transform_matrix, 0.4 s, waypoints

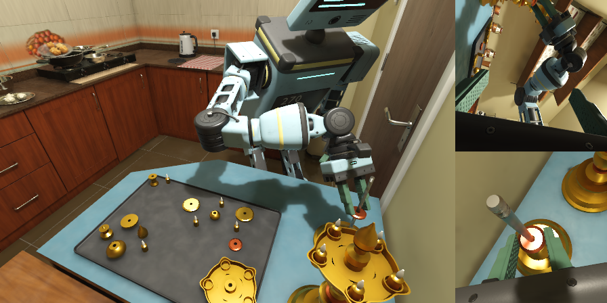R 616 -207 153, 64 -4 -77, -7 -100 -1, 35. L 347 -37 122, 53 -82 21, 2 26 97, 110. Base. Camera 858 -633 578, -77 31 -56, 38 93 -1
right matrix: 0.763 -0.072 0.643 0.616 -0.063 -0.997 -0.038 -0.207 0.644 -0.011 -0.765 0.153; gripper: 0.035
left matrix: 0.845 0.018 0.535 0.347 0.512 0.261 -0.818 -0.037 -0.155 0.965 0.212 0.122; gripper: 0.110
base: 0.000 0.000 0.000

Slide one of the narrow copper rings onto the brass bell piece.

right matrix: 0.762 -0.073 0.643 0.618 -0.063 -0.997 -0.038 -0.208 0.644 -0.012 -0.765 0.097; gripper: 0.025
left matrix: 0.845 0.018 0.535 0.348 0.512 0.262 -0.818 -0.037 -0.155 0.965 0.212 0.122
